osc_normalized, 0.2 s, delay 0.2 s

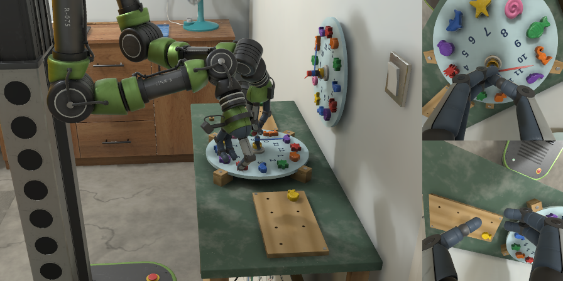R 402 -250 131, 0 0 -100, -41 91 0, 34, tips 0 -26 130, 12 25 131, -12 25 131. L 497 1 106, -3 -4 -100, 73 68 -5, 0, tips 0 -1 140, 12 1 143, -12 -2 145. Base. Camera 277 -1315 728, 6 89 -44, 100 -7 -1

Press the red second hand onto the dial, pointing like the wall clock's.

[0.010, 0.035, -0.053, -0.001, 0.001, 0.171, 0.46, 0.000, 0.000, 0.000, 0.000, 0.000, 0.000, 0.000, 0.000, 0.000, 0.000, 0.000, 0.000, 0.000, 0.000, 0.000, 1.00, 0.000, 0.000, 0.000, 0.000, 0.000, 0.000, 0.000, 0.000, 0.000, 0.000, 0.000, 0.000]
